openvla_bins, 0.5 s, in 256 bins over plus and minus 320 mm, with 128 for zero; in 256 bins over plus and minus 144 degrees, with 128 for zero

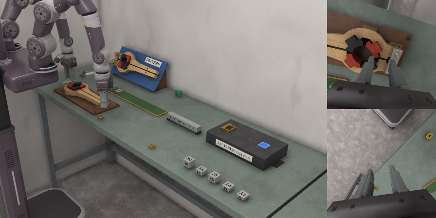R -268 -27 1794, -1 90 44, -8 -44 89, 38. L -552 -188 2347, -1 90 44, -73 -31 61, 36. Base. Camera 961, 0 -90 -44

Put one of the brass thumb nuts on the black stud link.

128 128 128 128 128 128 103 158 147 87 128 116 122 98 128 128 128
